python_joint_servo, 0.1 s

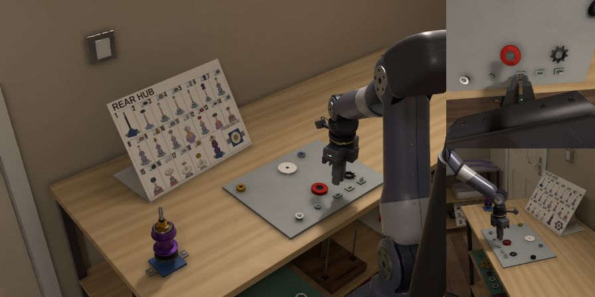R joints 27 28 94 0 58 -40, 427 -191 68, 0 0 -100, 22 -98 0, 11. Torso joints 426. Base. Camera -347 741 938, 69 -49 -54, -60 -80 -4
arm.servo_j([0.478, 0.488, 1.646, -0.004, 1.004, -0.697])
arm.gripper.move(0.011)
torso.move(0.426)
base.move(0.000, 0.000, 0.000)

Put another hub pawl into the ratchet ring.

arm.servo_j([0.384, 0.465, 1.672, 0.001, 1.005, -0.761])
arm.gripper.move(0.000)
